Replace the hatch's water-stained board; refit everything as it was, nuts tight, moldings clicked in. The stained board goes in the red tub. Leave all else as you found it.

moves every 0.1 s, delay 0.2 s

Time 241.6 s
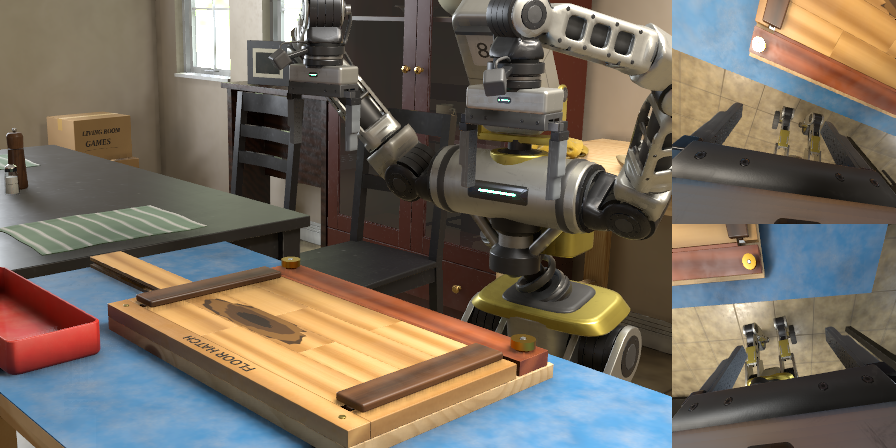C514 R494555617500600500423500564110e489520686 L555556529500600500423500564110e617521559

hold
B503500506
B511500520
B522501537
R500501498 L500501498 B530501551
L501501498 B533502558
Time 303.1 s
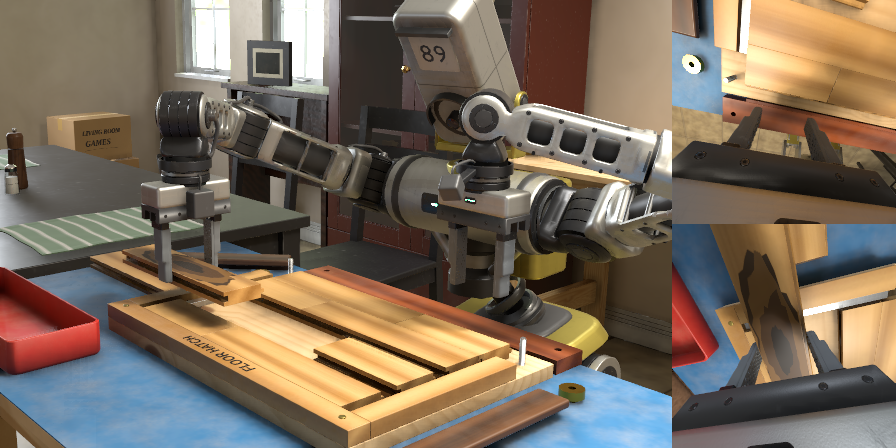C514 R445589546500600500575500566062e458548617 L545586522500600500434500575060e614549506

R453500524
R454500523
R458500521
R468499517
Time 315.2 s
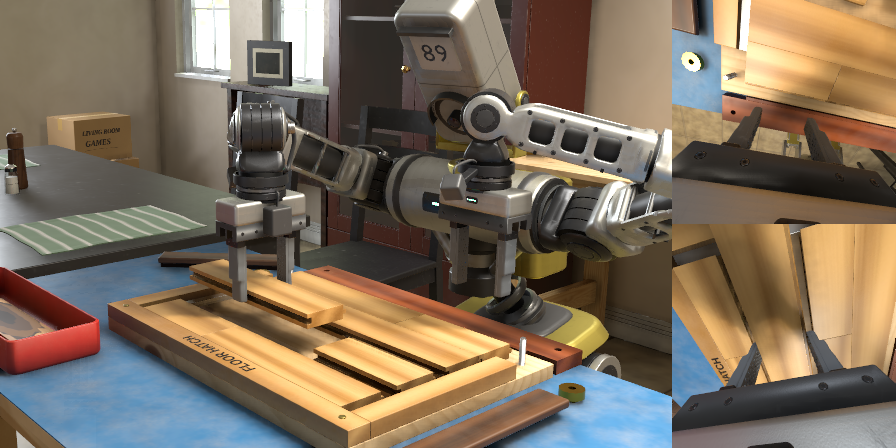C514 R477592531500600500575500566062e470548602 L546586523500600500434500575060e614549507

hold
hold
hold
R500504500
R500507500
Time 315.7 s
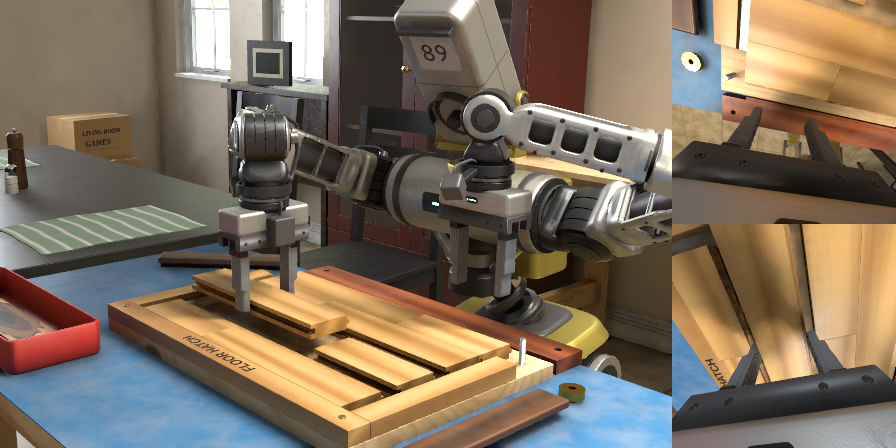C514 R477594531500600500575500566062e470549602 L546586523500600500434500575060e614549507

R500508499500501500500
R501506499
R503504498
R503502497
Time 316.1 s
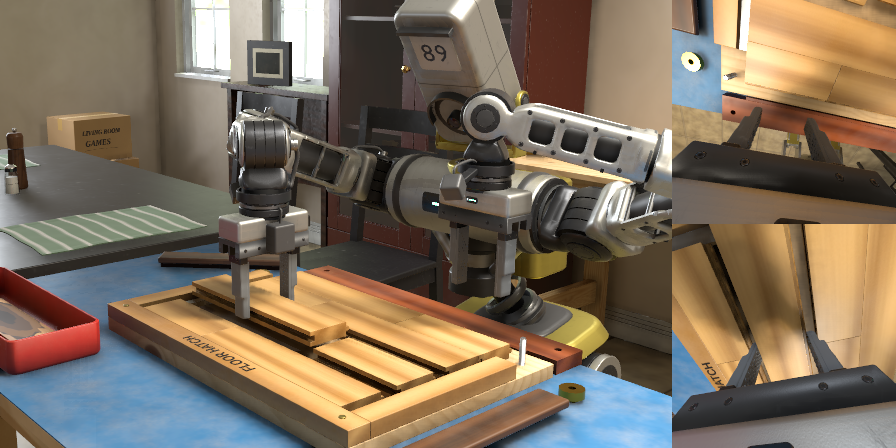C514 R477597530500600500576500565062e469551602 L546586523500600500434500575060e614549507

R502504497
R501506499
R501507500
R500507500
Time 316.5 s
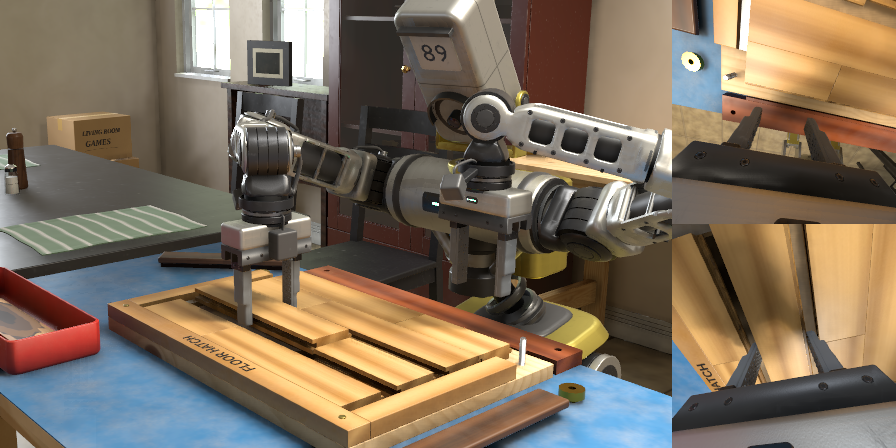C514 R478599529500600500576500565062e470552601 L546586523500600500434500575060e614549507

hold
hold
R500502500500500500510 L500511499
R500500500500500500505 L499522498
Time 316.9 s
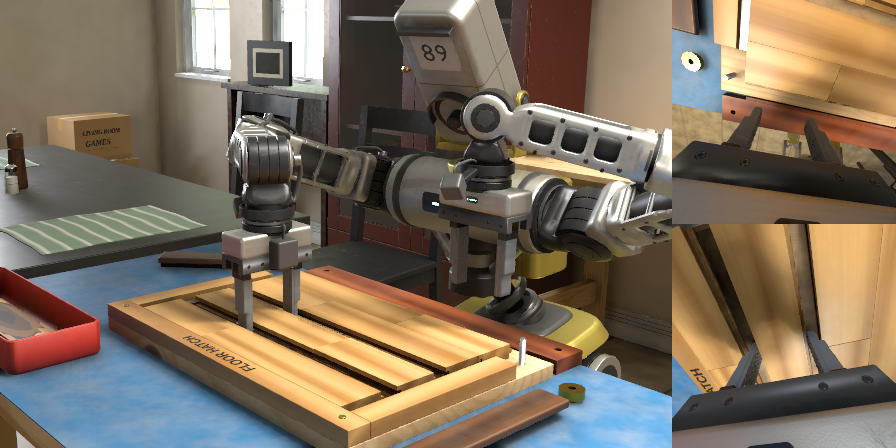C514 R478601529500600500576500565062e469552601 L546586523500600500434500575060e614549507

R500490500 L499527499
R500478500 L500526500
R502474501 L500523500
R503477502500499500493 L500518500
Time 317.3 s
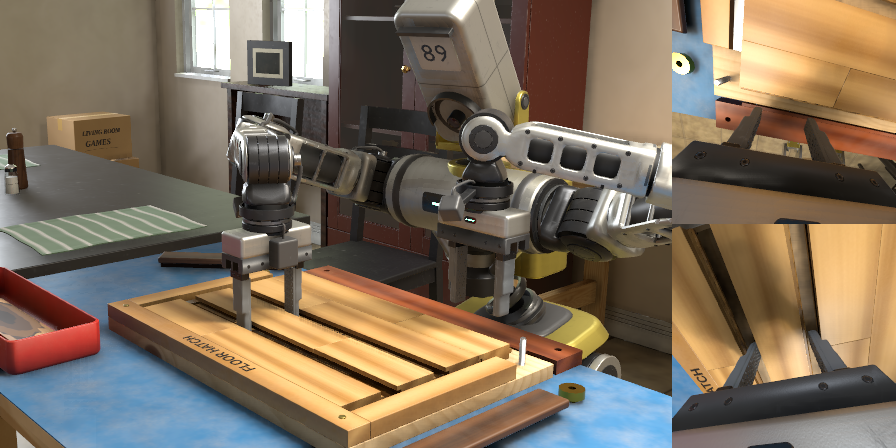C514 R478598529500600500576500565067e470551601 L546595522500600500434500575060e615553506

R506484505500493500500 L500510500
R511491510500484500500
R520497518500472500500e492492513
R528500525500462500500
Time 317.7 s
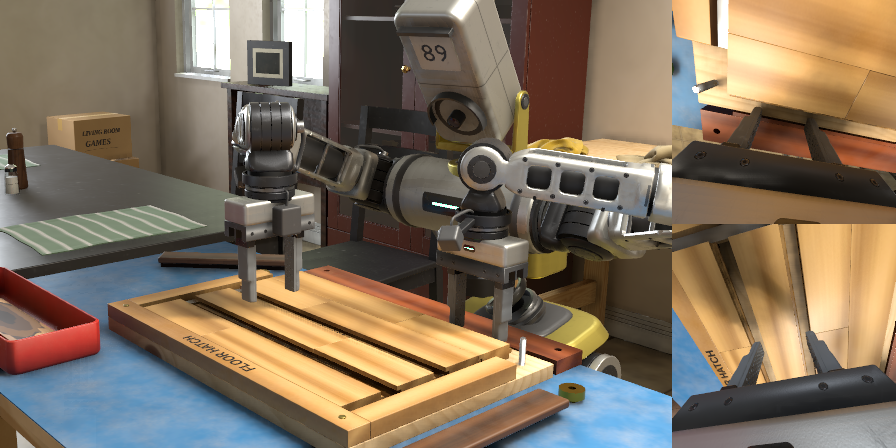C514 R480590531500600500570500571060e470547602 L546601522500600500434500575060e615555505

R533501528500457500500
R533501529501456500500
R534502529501456500500
R534502530500456500500
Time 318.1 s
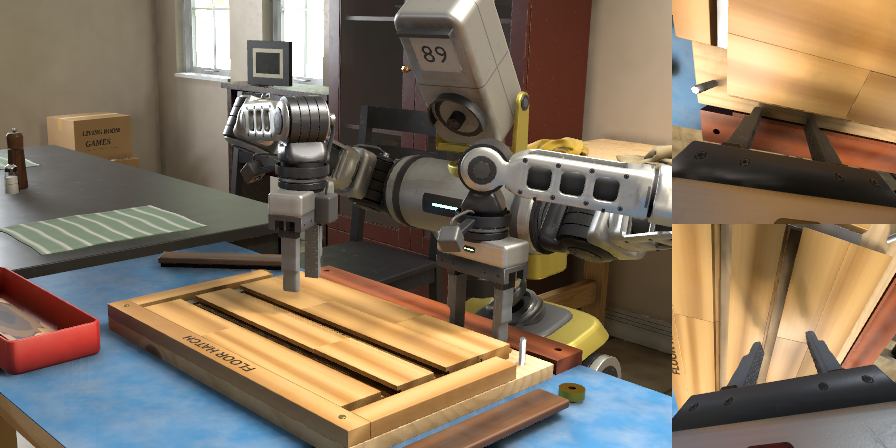C514 R493590542500600499520501598060e466545609 L546601522500600500434500575060e615555505

R533502529500456500500
R531502527501459500500
R523504520501469499500
R514507512501481499500
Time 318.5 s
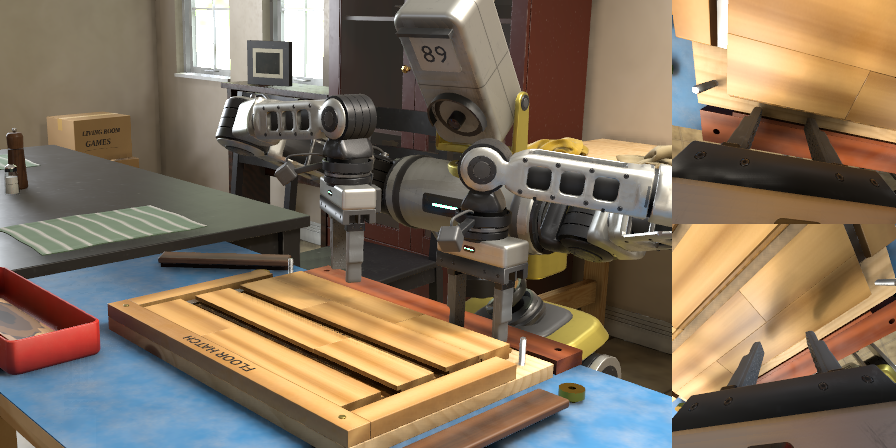C514 R507590555499600499455501590060e463547611 L546601522500600500434500575060e615555505

R507513506501491500500e499504498
R504519502e498505499
R501521501
R500519500
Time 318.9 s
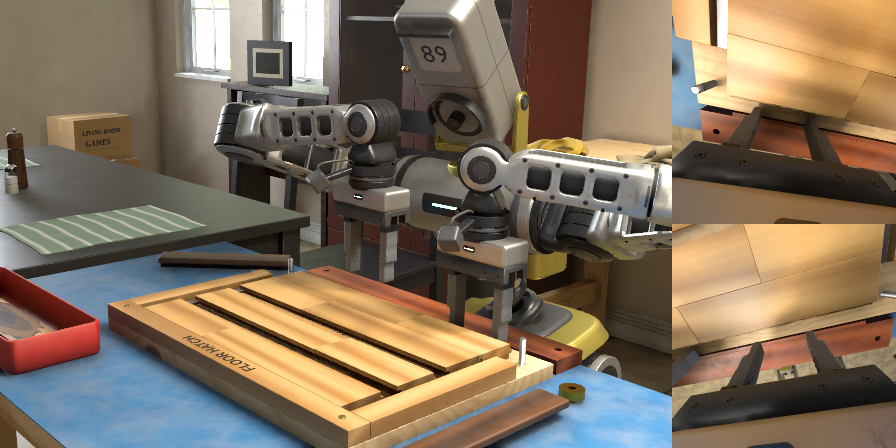C514 R513595560499600500434500575060e462549610 L546601522500600500434500575060e615555505

R500511500
hold
hold
hold
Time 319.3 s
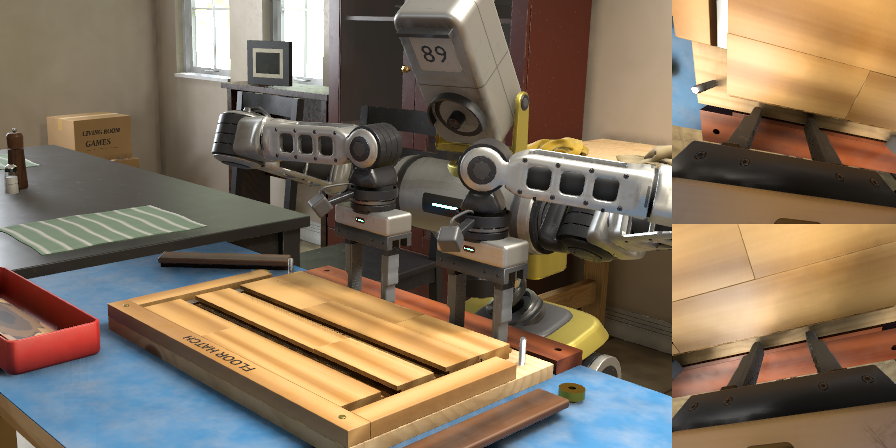C514 R513601560500600500434500575060e462551610 L546601522500600500434500575060e615555505

hold
hold
R499500499
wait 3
R494500495 L494500494
R487500489 L487500489e490495499
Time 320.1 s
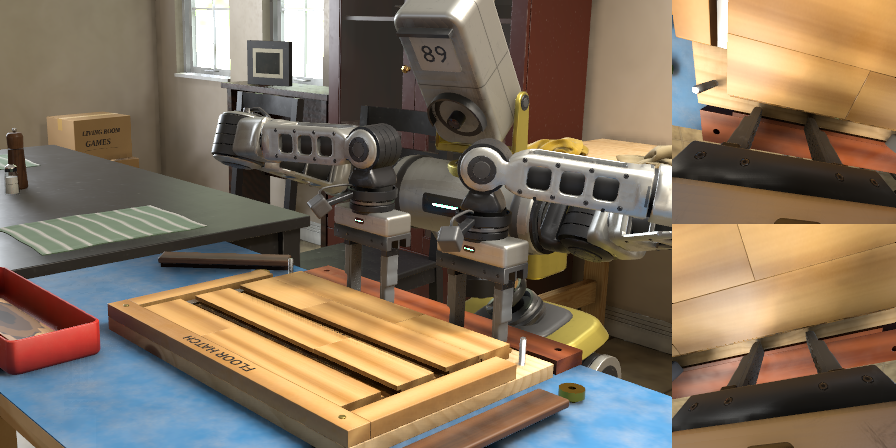C514 R512601560500600500434500575060e461552610 L546601522500600500434500575060e615555505

R484500486 L484501487e487494499
R484500486 L484500487
R486500488 L485500488
R487500489 L487500490
